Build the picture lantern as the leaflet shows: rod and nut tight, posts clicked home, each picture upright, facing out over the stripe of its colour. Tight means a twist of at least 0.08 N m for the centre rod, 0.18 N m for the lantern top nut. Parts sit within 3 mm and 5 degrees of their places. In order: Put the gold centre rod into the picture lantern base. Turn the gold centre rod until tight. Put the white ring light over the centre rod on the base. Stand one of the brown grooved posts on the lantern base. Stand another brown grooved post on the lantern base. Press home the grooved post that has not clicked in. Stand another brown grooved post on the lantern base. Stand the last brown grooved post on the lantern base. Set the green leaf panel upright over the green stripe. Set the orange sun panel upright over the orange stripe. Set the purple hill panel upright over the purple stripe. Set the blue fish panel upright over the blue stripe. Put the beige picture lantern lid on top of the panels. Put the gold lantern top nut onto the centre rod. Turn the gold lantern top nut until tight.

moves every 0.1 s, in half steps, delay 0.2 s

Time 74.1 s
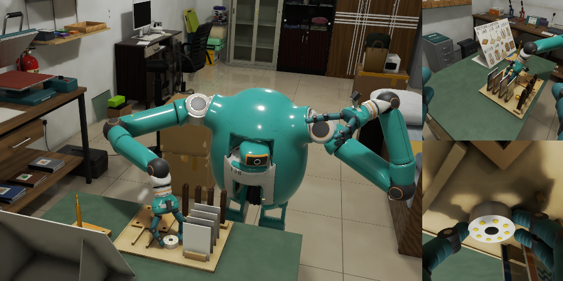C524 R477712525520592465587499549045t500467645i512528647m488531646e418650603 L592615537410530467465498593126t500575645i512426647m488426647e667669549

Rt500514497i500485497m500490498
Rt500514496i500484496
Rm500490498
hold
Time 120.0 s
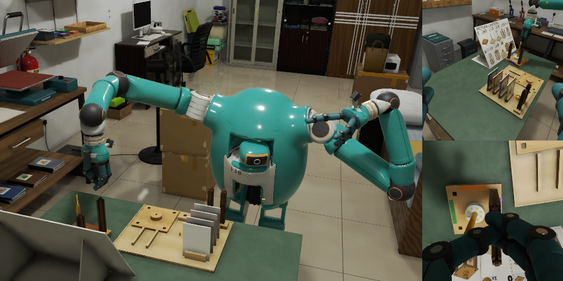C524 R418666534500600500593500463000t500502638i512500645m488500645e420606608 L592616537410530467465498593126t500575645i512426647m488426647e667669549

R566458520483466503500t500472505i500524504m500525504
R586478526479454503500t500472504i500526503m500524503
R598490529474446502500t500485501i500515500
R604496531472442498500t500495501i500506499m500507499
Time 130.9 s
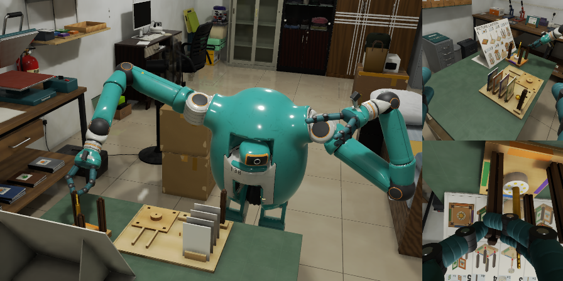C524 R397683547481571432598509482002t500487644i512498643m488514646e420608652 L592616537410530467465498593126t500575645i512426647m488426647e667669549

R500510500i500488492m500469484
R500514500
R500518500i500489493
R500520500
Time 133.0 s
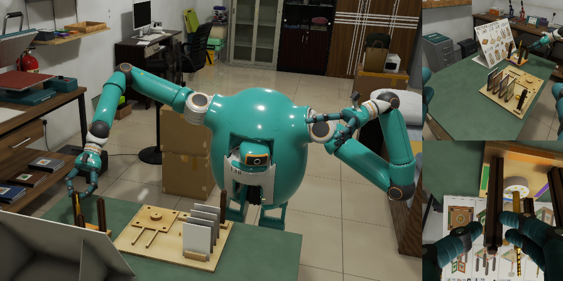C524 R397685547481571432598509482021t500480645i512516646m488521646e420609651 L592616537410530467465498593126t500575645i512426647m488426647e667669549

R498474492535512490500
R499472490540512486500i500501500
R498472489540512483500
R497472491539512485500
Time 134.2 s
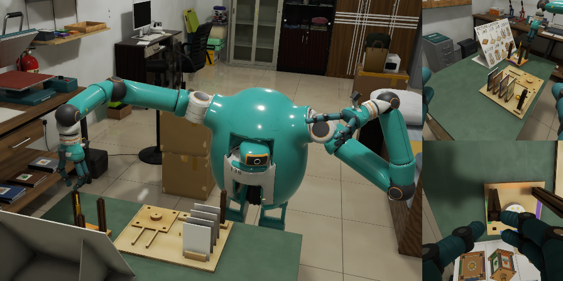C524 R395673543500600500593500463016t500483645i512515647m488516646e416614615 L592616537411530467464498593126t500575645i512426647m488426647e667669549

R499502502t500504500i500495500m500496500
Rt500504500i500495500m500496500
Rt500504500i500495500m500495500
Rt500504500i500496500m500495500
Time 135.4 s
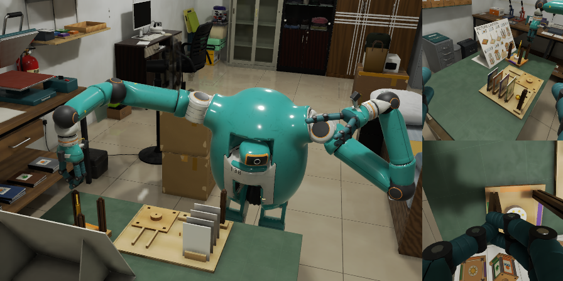C524 R395673543500600502593501462000t500498642i512501645m488502644e416615614 L592616537410530467465498593126t500575645i512426647m488426647e667669549

R501510503t500497501i500501500m500502501
R500512500t500497501i500502501m500503501
R498512499
R500512500t500498500
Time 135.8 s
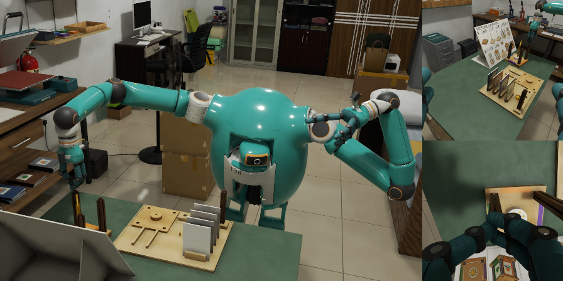C524 R395675544500600502593501462000t500496643i512502646m488503645e416615614 L592616537410530467465498593126t500575645i512426647m488426647e667669549

R500510500
R500510500
R500510500
R500508500m500499500
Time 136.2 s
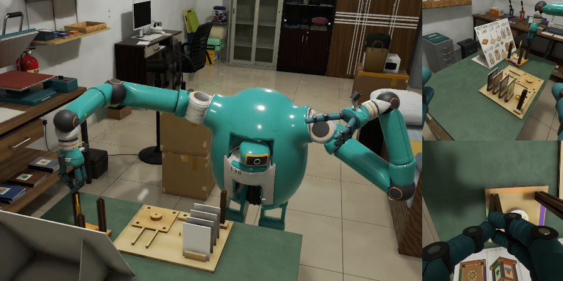C524 R395677543500600502593501462000t500494643i512503646m488505646e416615614 L592616537410530467465498593126t500575645i512426647m488426647e667669549

R500510500t500502499i500498499m500498499
R500512500t500503500
R500516500
R500518500
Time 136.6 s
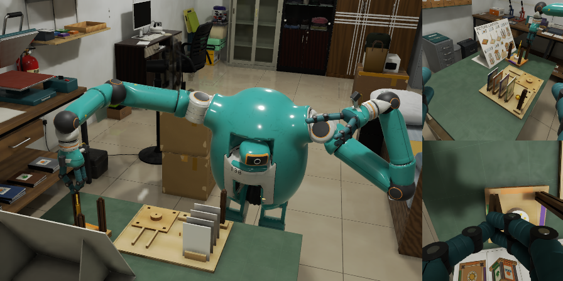C524 R395678544500600501593500462000t500494643i512501645m488504645e416616614 L592616537410530467465498593126t500575645i512426647m488426647e667669549

R499520502
R500522500t500504500i500498501m500498500
R500524500
R499526502
hold
R497504498500500500500 L495500497
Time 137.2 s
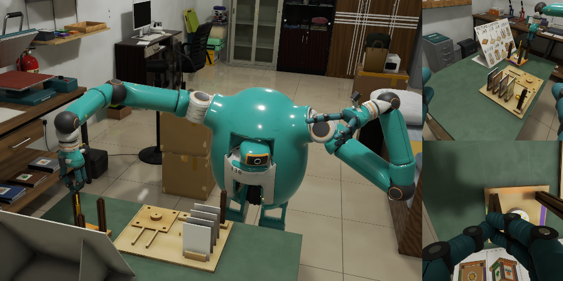C524 R395678543500600501593500462000t500494645i512501645m488503646e416616614 L592616537410529467465498593126t500575645i512426647m488426647e667669549

R498502499
hold
Rt500504498i500497499
Rm500498499
Rt500505498
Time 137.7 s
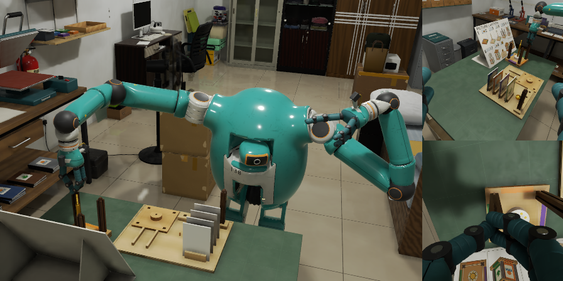C524 R395678543500600501592500462000t500494645i512501646m488503646e416616614 L592616537410530467465498593126t500575645i512426647m488426647e667669549

R502504501
R502492501
R503484499
R501486498t500504498
Ri500499499
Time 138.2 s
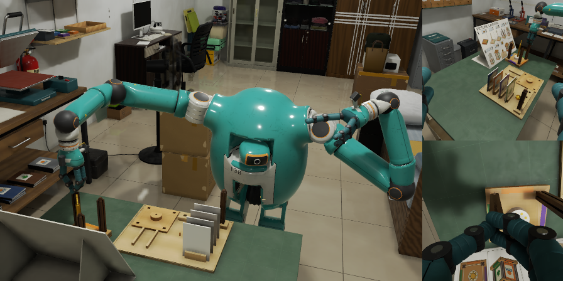C524 R395677544500600501593501462000t500495645i512501646m488503646e416616615 L592616537410530467465498593126t500575645i512426647m488426647e667669549

Rt500504498i500498499
Rt500505498i500497498m500497499
Rt500507497i500496498m500496498
Ri500495498m500495498
hold
Rt500501500i500500499m500500501
Rt500499500i500501500m500501500
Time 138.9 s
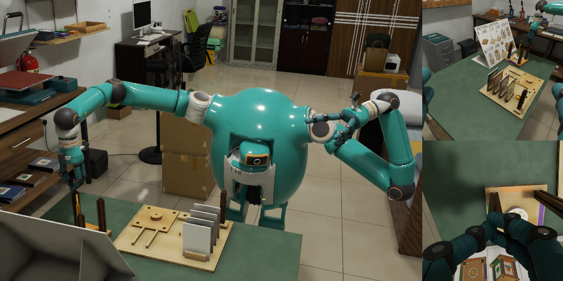C524 R395676544500600501593500462000t500495645i512502646m488504646e416615615 L592616537410530467465498593126t500575645i512426647m488426647e667669549

hold
R500498500t500500499m500499499
R500488500t500501499
R500476500i500499500
R500462500
R500456500
R500462500
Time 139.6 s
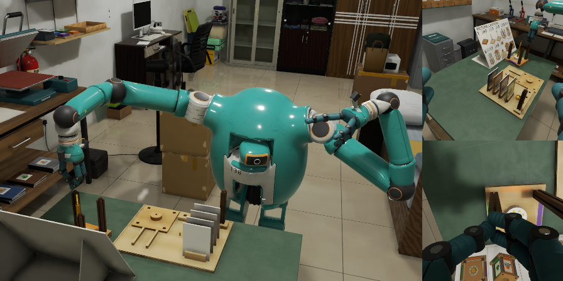C524 R395673544500600501593500462000t500495644i512503646m488504646e416615615 L592616537410530467465498593126t500575645i512426647m488426647e667669549

R500474500
R500488500
hold
hold
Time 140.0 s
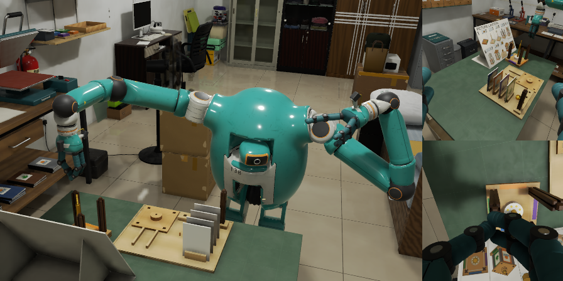C524 R395665544500600501593500462000t500495644i512503646m488504646e417613614 L592616537410530467465498593126t500575645i512426647m488426647e667669549

hold
B499498501
B498494504
B498489507
R497502501501500498500 B497485510
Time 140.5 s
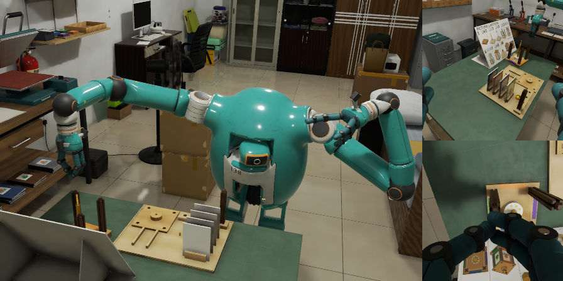C524 R395664543500600501593501462000t500495644i512503646m488504646e417612614 L592616537411530466464498593126t500575645i512426647m488426647e667669550

R497502501 B495481512
B494478514
B494475517
B494472519
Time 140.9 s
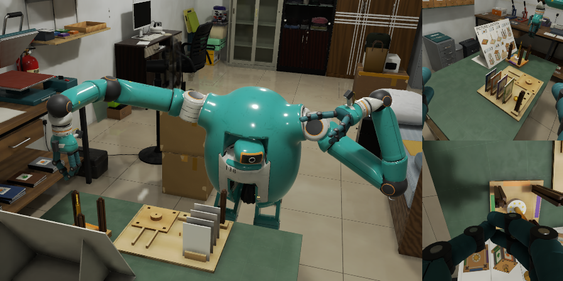C524 R391664542500600502594500465000t500495644i512503646m488504646e412613613 L588616542412530464461498592126t500575645i512426647m488426647e663669556

B493469520
B492466521
B492465523
B491464524
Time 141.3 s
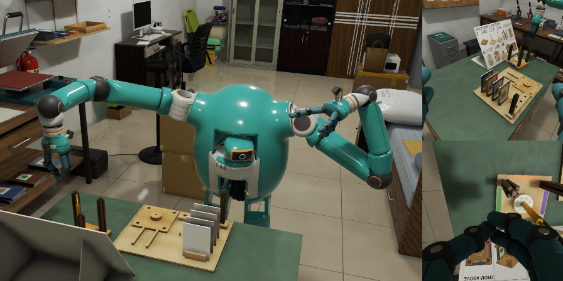C524 R385664539500600502596500471000t500495644i512503646m488504646e401613611 L581616551414530458456498590126t500575645i512426647m488426647e656669569

B491463524
B491462524
B492463524
L500500500 B492463524
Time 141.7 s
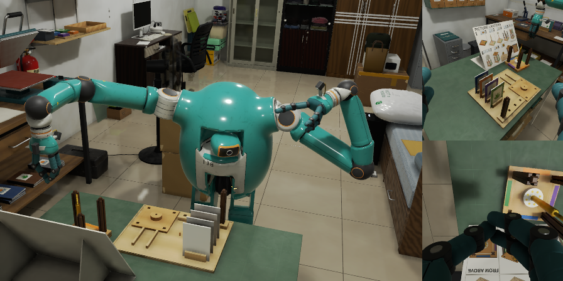C524 R377664536500600501598500478000t500495644i512503646m488504646e388613609 L572616562417529452449498586126t500575645i512426647m488426647e645669585

B492464524
B492466523
B492468521
B492470520
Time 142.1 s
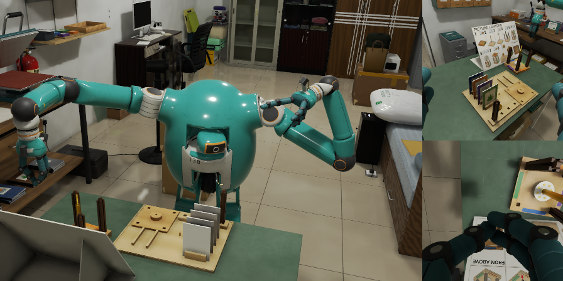C524 R370664531500600502599500485000t500495644i512503646m488504646e375613605 L562616572421530446443498582126t500575645i512426647m488426647e633669600

Ri500500499 B493472518
B494475516
B495479514
B496483511
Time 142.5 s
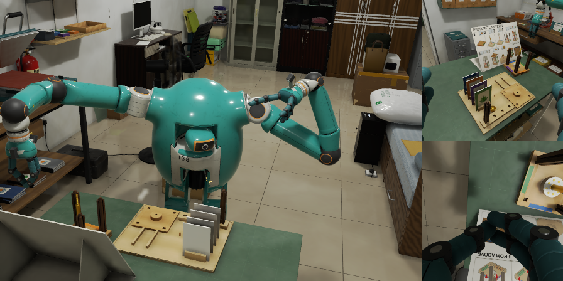C524 R364664527500600501600500491000t500495644i512503646m488504646e365613601 L554616579424530442438498579126t500575645i512426647m488426647e623669612

B497486509
B498490506
B499495504
hold
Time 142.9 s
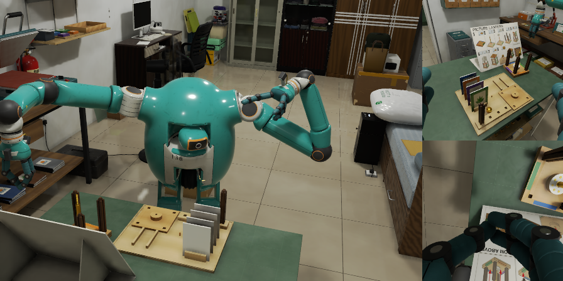C524 R361664525500600501600500495000t500495644i512503645m488504646e359613598 L549616583426530439436498577126t500575645i512426647m488426647e616669619

hold
hold
hold
hold
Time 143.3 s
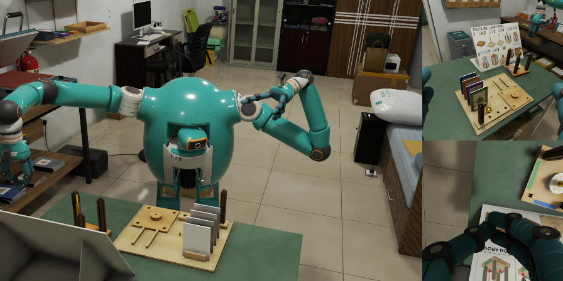C524 R361664524500600501600500495000t500495644i512503645m488504646e358613598 L549616583427530439435498576126t500575645i512426647m488426647e615669620

hold
hold
R502480501
R503460502
R515444503497496501500t500496500i500505501m500504500
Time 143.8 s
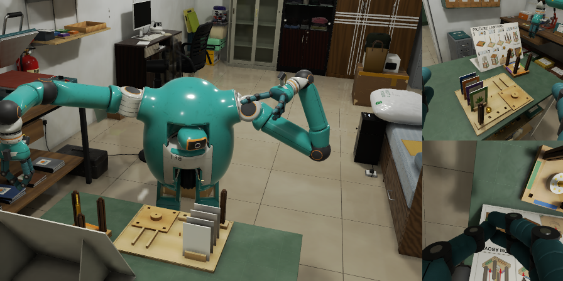C524 R361664524500600501600500495000t500495644i512503645m488504646e358613598 L549616583427530439436498576126t500575645i512426647m488426647e615669620

R532440507496492499500t500486501i500515502m500513501
R553450511493486500500t500481501i500520501m500518501
R574470515490482501500t500485501i500516501m500515501
R595488520486476500500i500509500m500509500
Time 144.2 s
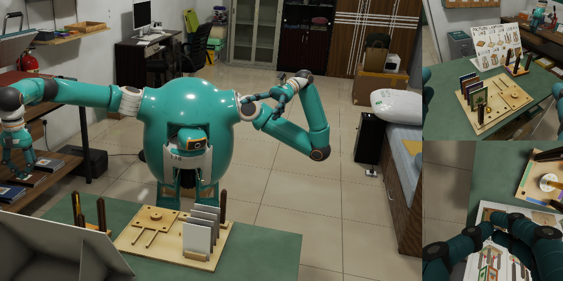C524 R364653525500600499600500498001t500490645i512508646m488508646e358610598 L548616583427530439436498576126t500575645i512426647m488426647e615669620

R610500522482472498500
R618506525483472496500m500502500
R618508525484472494500
R617510522484470492500e503494499
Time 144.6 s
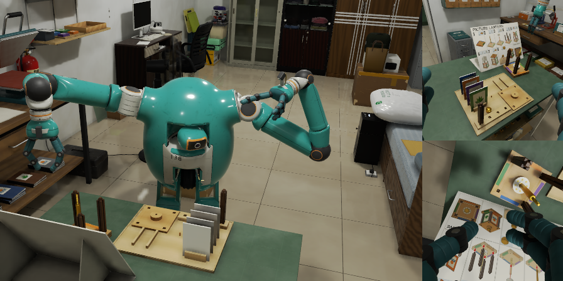C524 R384650528501599489599501516030t500475646i512523647m488522647e357608603 L548616583427530439436498576126t500575645i512426647m488426647e615669620

R617510522484470492500e507490493
R619508524484470492500
R617510522484470492500
R617510522485470490500
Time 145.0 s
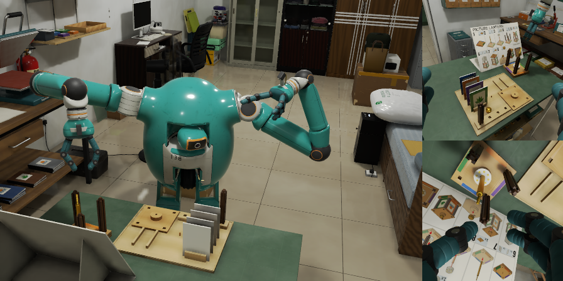C524 R411651534508597477593501537031t500475646i512524647m488523647e357607602 L548616583427530439436498576126t500575645i512426647m488426647e615669620

R616508524486472488500
R614508523486472488500
R615508521486470488500e534500453
R617508522487470487500
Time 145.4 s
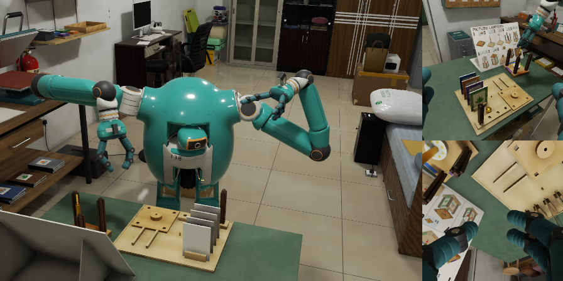C524 R437653538521593469583500556031t500475646i512524647m488523647e361607595 L548616583427530439436498576126t500575645i512426647m488426647e615669620

R616508524487470487500
R614508523488470485500
R615508521488470485500
R615508521489472483500e560514446
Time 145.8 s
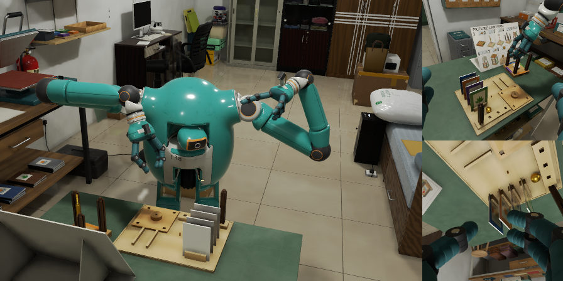C524 R463655543536587466568501574031t500475646i512524647m488523647e370608583 L548616583427530439435498576126t500575645i512426647m488426647e615669620

R615508521491472484500e566516448
R614508520491470484500e569524450
R612510519492470483500e568528456
R600516519494474484500e566532462
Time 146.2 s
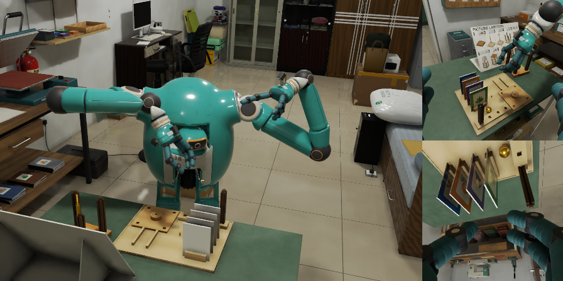C524 R489657548553579470550500587031t500475646i512524647m488523647e384612571 L548616583427530439435498576126t500575645i512426647m488426647e615669620

R587524517494478487500e557536468
R563542510497484491500e540544476
R540554505498490492500e527548484
R519554503e513542492
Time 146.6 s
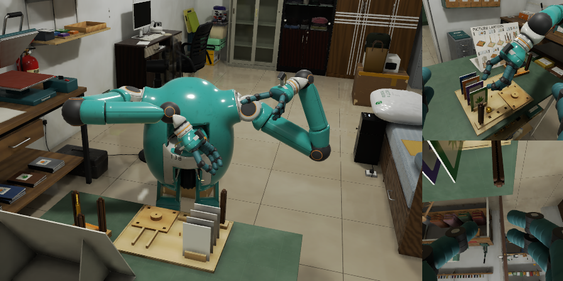C524 R512660553566572478531500595031t500475646i512524647m488523647e399618562 L549616583427530439435498576126t500575645i512426647m488426647e615669620

R506542502
R500522500
hold
hold
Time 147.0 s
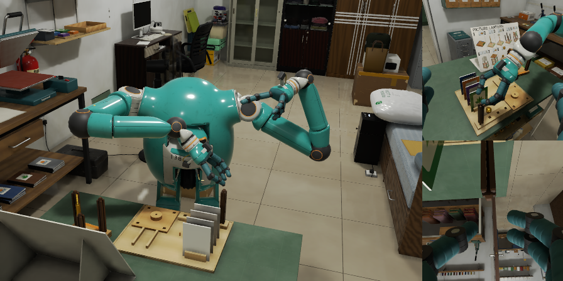C524 R518671554570569481527500596031t500475646i512524647m488523647e403627559 L548616583427530439435498576126t500575645i512426647m488426647e615669620

hold
hold
hold
R501500498
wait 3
R499516497498498499500
R499532494
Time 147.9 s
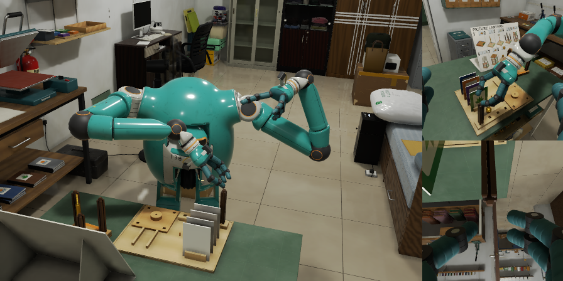C524 R518672553570569481527500596031t500475646i512524647m488523647e403628559 L548616583427530439436498576126t500575645i512426647m488426647e615669620

R499544497
R500546500t500504500i500495500m500496500e500528500
R500538500t500503499i500497499m500498499
R500528500t500507498i500495499m500495499
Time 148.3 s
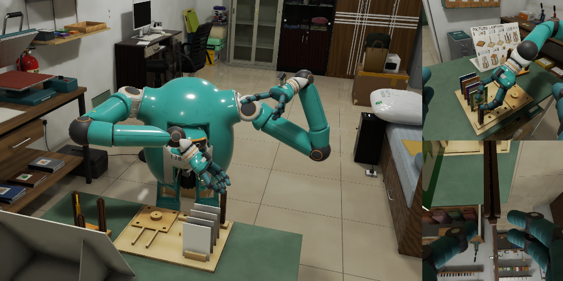C524 R518679553570568481526500597031t500475646i512524647m488523647e403633559 L548616583427530439436498576126t500575645i512426647m488426647e615669620

R500516500t500501500i500499500m500499500
Rt500504499i500497499m500497499
Rt500500501i500499501m500499501
Rt500502500i500498500m500499500
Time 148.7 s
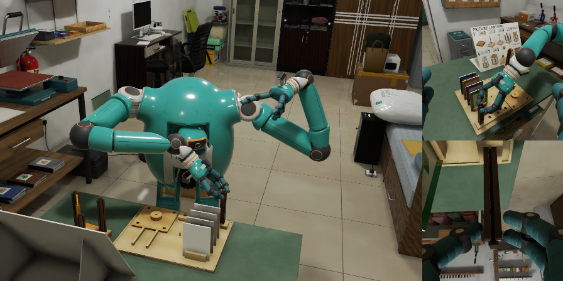C524 R518684553570568481526500597021t500481644i512519646m488519646e403637559 L548616583427530439436498576126t500575645i512426647m488426647e615669620

Rt500501501m500499501
Rt500504500i500495500m500496500
Rm500496500
Rt500504500i500495500m500495500
Rt500501500i500499500m500499500
Rt500504498i500496498m500497498
Rt500509496i500493497m500494497
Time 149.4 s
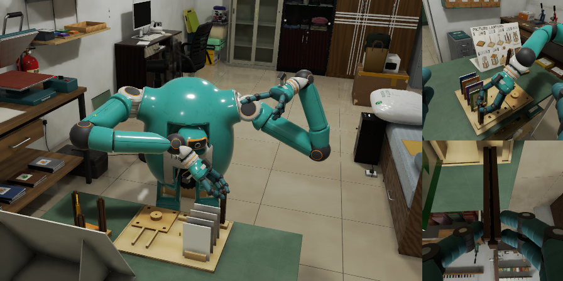C524 R518684553570568481526500597015t500483646i512515647m488515647e403637559 L548616583427530439436498576126t500575645i512426647m488426647e615669620

Rt500511495i500492496m500493497
Rt500510496i500492497
Rm500493498
hold
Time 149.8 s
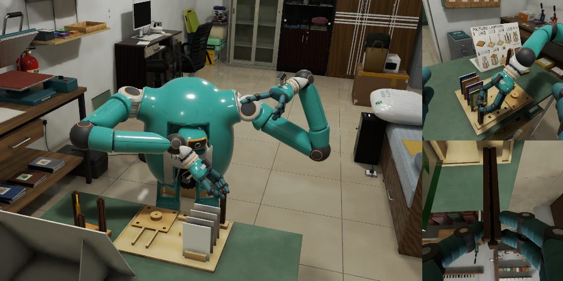C524 R518684553570568481526500597013t500484645i512515646m488515646e403637559 L548616583427530439436498576126t500575645i512426647m488426647e615669620

hold
R500480500
R500458500
R500430500e498446499
R500408500e499430502
R497390501e497424508
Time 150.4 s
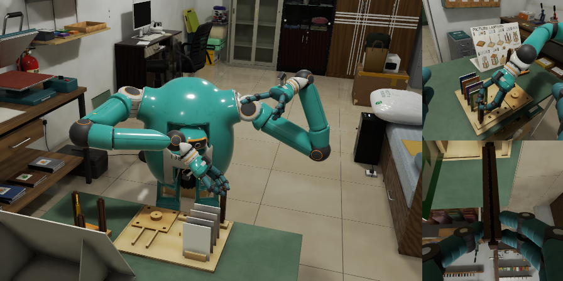C524 R518680553571568481526500597013t500484645i512515646m488515646e403634559 L548616583427530439436498576126t500575645i512426647m488426647e615669620

R493386500e494426513
R481394497e482438517
R463408490e466452523
R441428485500502500500
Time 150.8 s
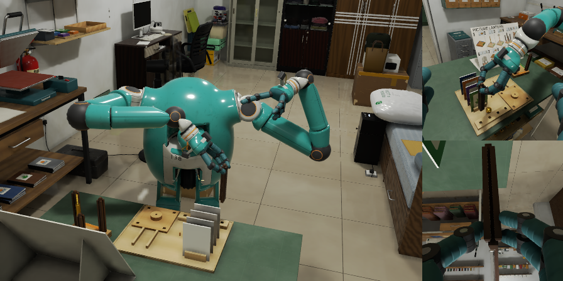C524 R517657553570568480526500596013t500484645i512515646m488515646e402618561 L549616583427529439436498576126t500575645i512426647m488426647e615669620

R420448480
R401470475500502500500
R389484472500502500500
R385492471500502500500
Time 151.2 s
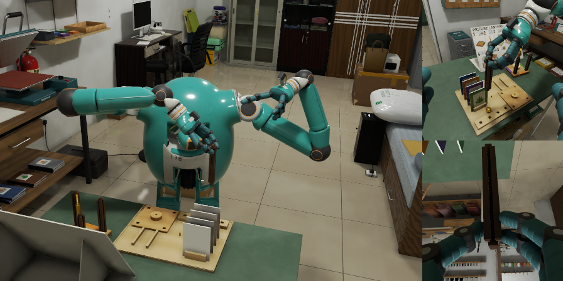C524 R505641549570568480527500596013t500484645i512515646m488515646e390611567 L549616583427530439436498576126t500575645i512426647m488426647e615669620

R387494471500504500500
R387494471
R386494470502502501500e434502574
R385494471502502501500
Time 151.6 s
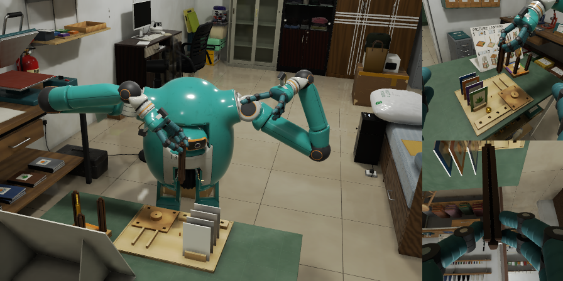C524 R480638543570568478530500596013t500484645i512515646m488515646e370614581 L548616583427530439436498576126t500575645i512426647m488426647e615669620

R385492471500504500500
R386494470
R386494470500502500500
R386494470502502501500
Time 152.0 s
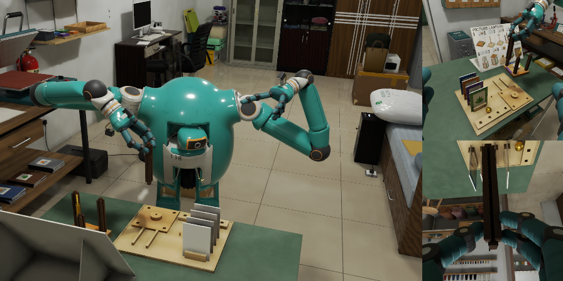C524 R454636537569568477532500595013t500484645i512515646m488515646e358614597 L548616583427530439436498576126t500575645i512426647m488426647e615669620

R386494473499504502500
R385494471499504502500
R385494471
R386494470502502501500
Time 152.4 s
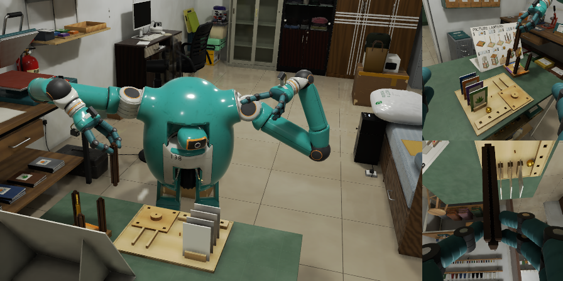C524 R429635531569568476534500594013t500484645i512515646m488515646e352614608 L548616583427530439436498576126t500575645i512426647m488426647e615669620

R387498471502504501500
R398512473500504500500
R410528476
R430548482
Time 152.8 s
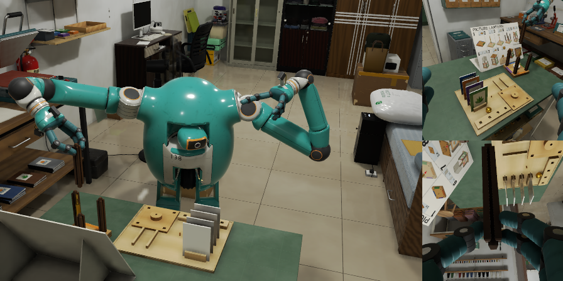C524 R403634524568568475536499593013t500484645i512515646m488515646e351615610 L548616583427530439436498576126t500575645i512426647m488426647e615669620

R451566487e496512499
R472580491499502502500e496512507
R486586496e494514508
R494590498e494516506
